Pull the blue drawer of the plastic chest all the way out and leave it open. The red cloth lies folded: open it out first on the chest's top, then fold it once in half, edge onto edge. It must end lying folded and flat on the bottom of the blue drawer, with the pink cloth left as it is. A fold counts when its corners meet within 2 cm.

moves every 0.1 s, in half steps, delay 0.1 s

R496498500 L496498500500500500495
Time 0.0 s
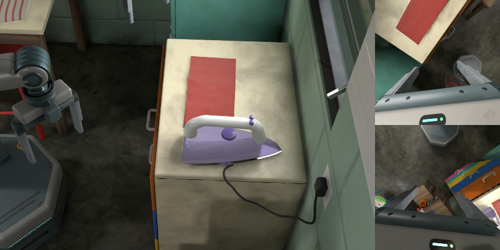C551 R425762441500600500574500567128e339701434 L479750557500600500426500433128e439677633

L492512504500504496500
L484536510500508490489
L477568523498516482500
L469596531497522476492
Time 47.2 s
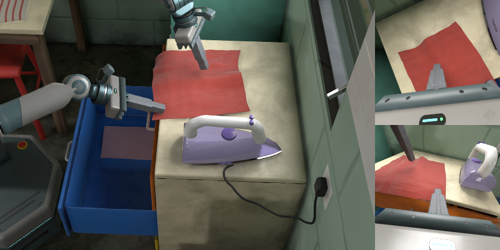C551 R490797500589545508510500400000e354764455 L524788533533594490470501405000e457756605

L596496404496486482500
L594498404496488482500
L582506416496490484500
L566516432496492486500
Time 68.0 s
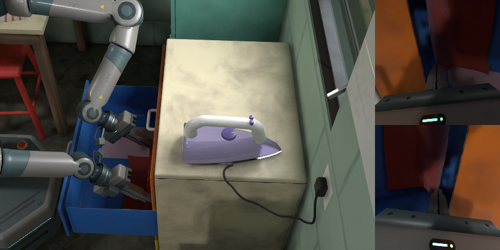C551 R479864462574568497568426497002e352782451 L481863515576564496436577503002e459772581

R492502498498502502500 L494504506502500502500
R486514502498502508500 L486516510502500510500
R476526507498502518500 L476528517502498520500
R466540513499502528500 L465542523503498532500
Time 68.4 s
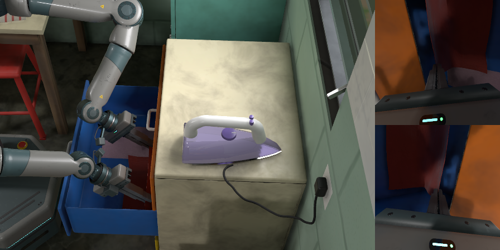C551 R478865462572570497569428497002e352782451 L480864515575567496434575503002e459772582

R458548517501502534500 L457552525503500540500
R452556519501502536500 L453558525503500542500
R450558517501500536500 L450560521501500540500
R454556513501500530500 L452558517503500534500e498510512
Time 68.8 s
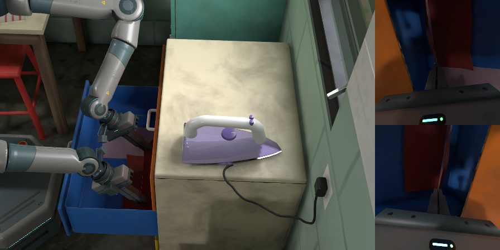C551 R471873466557582497582443496002e355782456 L474873519558581497419559504002e459772587

R456550509501500526500 L456554513503500528500e498512504
R458548505499502522500 L460550509503500522500e498514496
R460546503498502520500 L460550507500500520500e498518498
R462548501498502518500 L460550507500500518500
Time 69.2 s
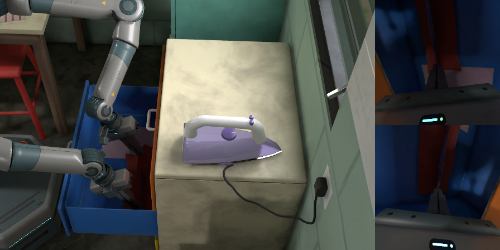C551 R465882467544590498590456496002e356787461 L467882520545589498411545504002e459773588

R462546501498500516500 L460548507500500518500
R464542501500500516500 L462546507502500516500
R466536501500500514512 L466540505502500516512
R476522501 L476528505
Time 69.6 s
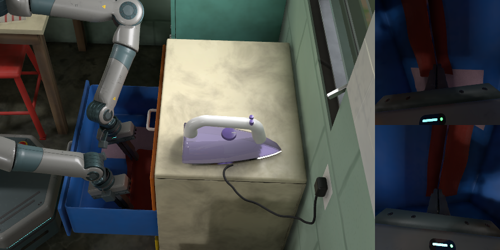C551 R459890468535594499594465496004e357792466 L461889521536593498407536504003e458776588

R486508502498500504514 L486512502500500506514
R494494502 L492498502
R494488500498500500507 L494492500500500500507
R496484502 L496486500
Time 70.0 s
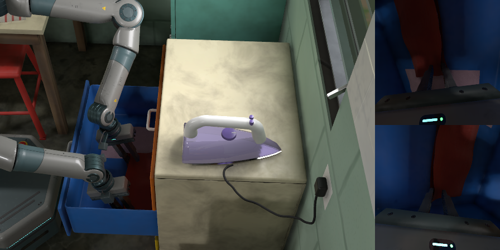C551 R458892467532595498595468496035e357794468 L459892521532595499405532504035e458778587

R494476500500500500503 L496476500500502500503
R492454502 L496454500
R490430500500500500503 L492430500500500500503
R486408502 L488410500e506452518
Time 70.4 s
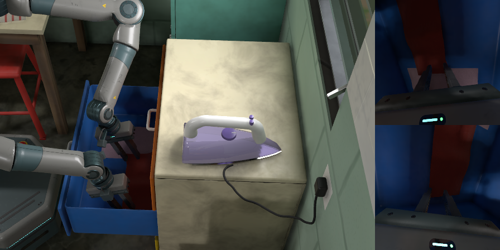C551 R457889467532595498595468496038e357790465 L459888521532595499405532505038e458776589

R480394502500500500504 L482398502500500500504e504448518
R474382503 L474384503e504440520
R468372503502500500503 L468376503500500500503e502442518
R464368505e479396447 L464370501e504440516
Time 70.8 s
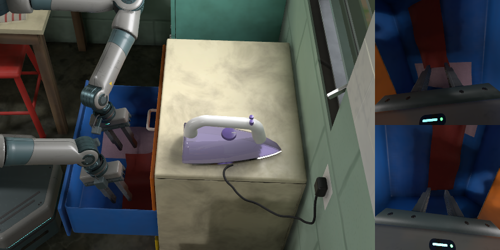C551 R454869468532595497594467496048e355776454 L456869521532595498405532505048e459767593

R464370503 L464372501
R466386503 L470386501
R472412503 L476412503
R482446502 L484448502
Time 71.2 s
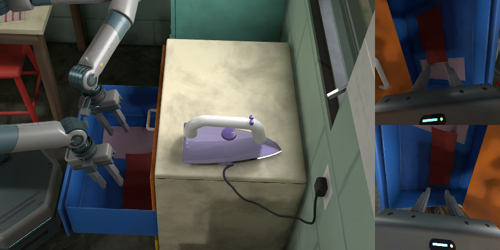C551 R449848468533595498594467495048e351757445 L451848521532595498406532505048e459757596

R492474500500500502503 L492476500502500500503
hold
R498498500
hold
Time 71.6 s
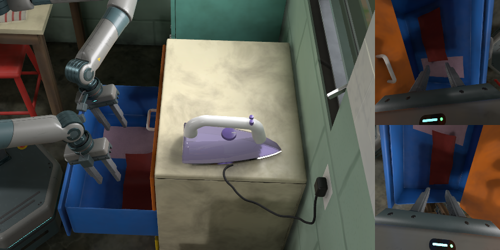C551 R448844468532595498595468495051e349753443 L449844521532595499405532505051e459754597

hold
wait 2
L498516502500508504500
L500536506502516508497e500510514
L500560510506526514500
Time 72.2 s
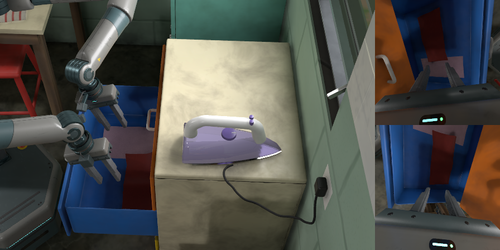C551 R447844468532595498595468495051e349753443 L449844521532595499405532506051e459754597

L502574512506534518500
L500582512506538520500
L502584512506538520500
L500582512506538520500
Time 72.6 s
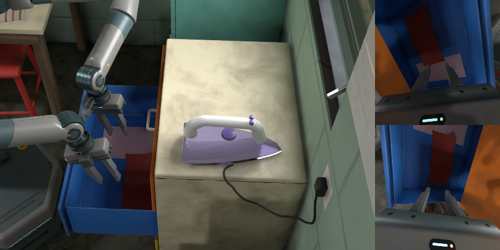C551 R447844468532595498595468495051e349752443 L450856523522598498405522524048e459758600

L502582512506538518497
L502582512506538518500
L504584510506536518500e501528478
L508576508506530516500
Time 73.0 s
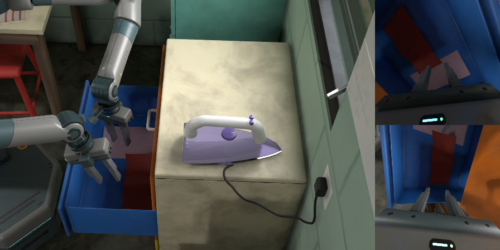C551 R447844468532595498595468495051e349752443 L451871525510600498412509546045e459764600

L512568504504524512500
L514560502504518508500
L516558502502514508500
L516554500502512506500
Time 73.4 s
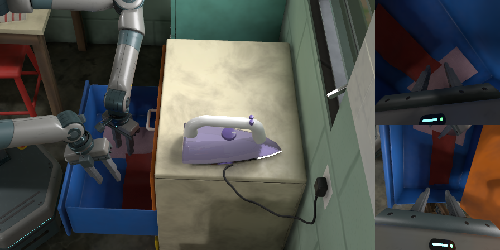C551 R448844468532595498595468495051e349753443 L453884526501600501420500560045e459769596

L516546500502510504500
L510530500
L504512500500504500500
hold
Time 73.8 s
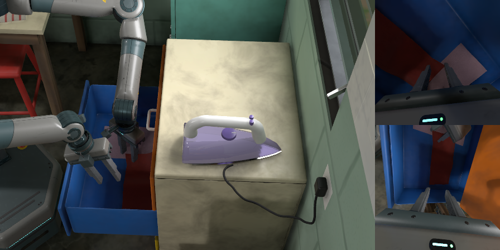C551 R448844468532595498595468495051e349753443 L456893526498600503424497565045e459773592

hold
hold
L498500500
L500504502
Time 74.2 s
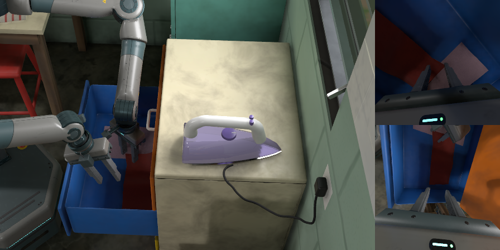C551 R447844468532595498595468495051e349753443 L456894526498600502424497565045e459774592

L500508502
L500510502
L500510502
L500508502
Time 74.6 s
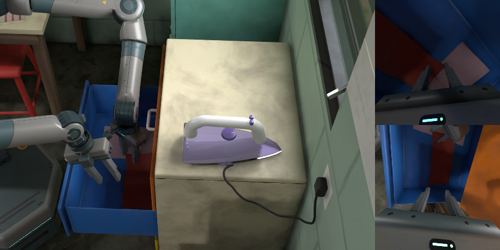C551 R447844468532595498595468495051e349753443 L456895526498600502424497565045e458775592

L498506500
L498506500
L498506500
L498506500
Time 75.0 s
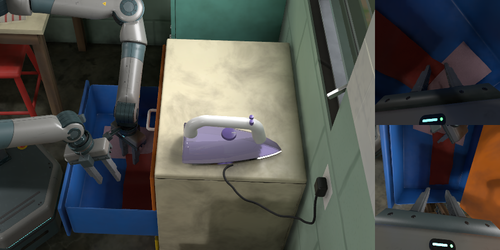C551 R447844468532595498595468495051e349753443 L457897526498600502424497565045e458776591

L498508500
L498498500
hold
hold
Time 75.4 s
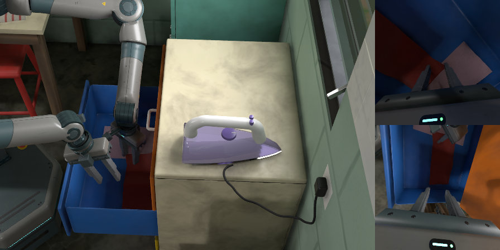C551 R447844468532595498595468495051e349753443 L457897526498600502424497565045e458776591

hold
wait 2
L498500502498500500500
L496502502
hold
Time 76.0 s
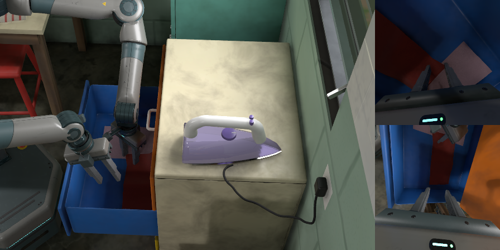C551 R447844468532595498595468495051e349753443 L457897526498600502424497565045e458776591

L494502504500498500493
hold
L492502506500500500497
L492502506500500500500
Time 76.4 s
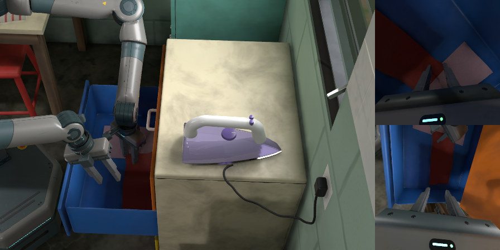C551 R447844468532595498595468495051e349753443 L456897527498600501424498565038e458776592

L492502508
L492502506
hold
hold
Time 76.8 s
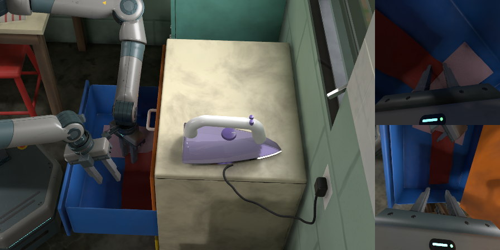C551 R447844468532595498595468495051e349753443 L456897527499600501424499565035e458776593

L496500502500500502495
hold
L496502502502500500490
L496502502502500500500
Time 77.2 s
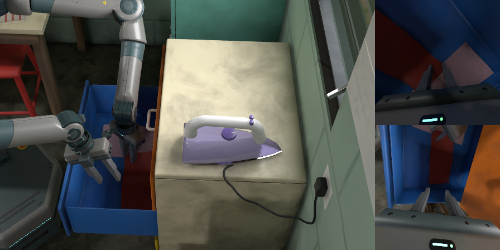C551 R447844468532595498595468495051e349753443 L456897527499600500424499565031e458776593

L496500502502500500509
hold
L496500502
hold
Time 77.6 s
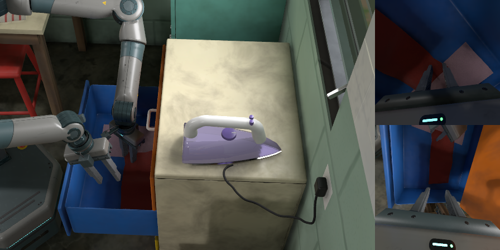C551 R447844468532595498595468495051e349753443 L455897527499600501424498565032e458776593

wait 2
L498494502
L498486502500498500504
L498482506498484498500
L498482512496468496504
L498490516496458494500
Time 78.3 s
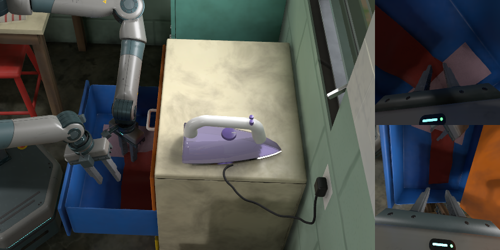C551 R448844468532595498595468495051e349753443 L456896528499600501423499563036e458775594

L500498518496456494500
L500506512498466496500
L498510506498478498500
L498514502
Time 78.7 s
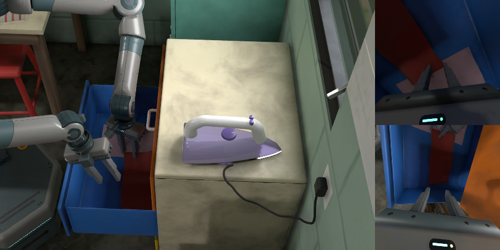C551 R447844468532595498595468496051e349753443 L456896531502600499409503541040e458776599

L498514500500496498500
L498510500
hold
hold
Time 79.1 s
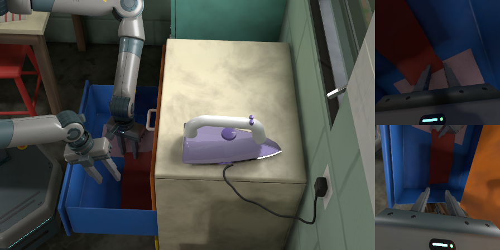C551 R447844468532595498595468495051e349753443 L456897531503600499408503538040e458777598

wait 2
L498506500500500502500
L498504500500500504500e502498486
Le502498486
hold
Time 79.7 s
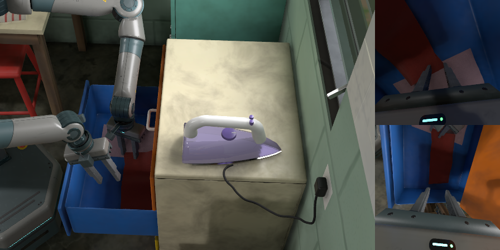C551 R447844468532595498595468495051e349753443 L456897531502600499408502538040e458777598

hold
hold
L496504500
L494506502500500498494
L492506502
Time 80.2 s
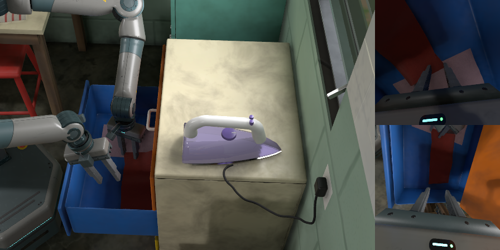C551 R447844468532595498595468495051e349753443 L456897531501600499408502538040e458776597

L490504504500500500495
L490504504
L490504504500502502496
hold
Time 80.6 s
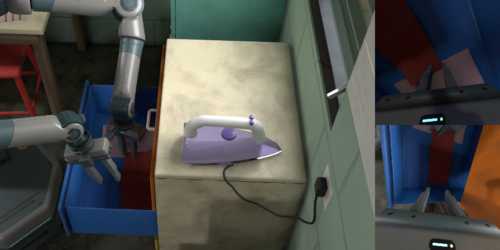C551 R447844468532595498595468495051e349753443 L455897531502600499407502538028e458776598

hold
L492506502500500500500
hold
hold
hold
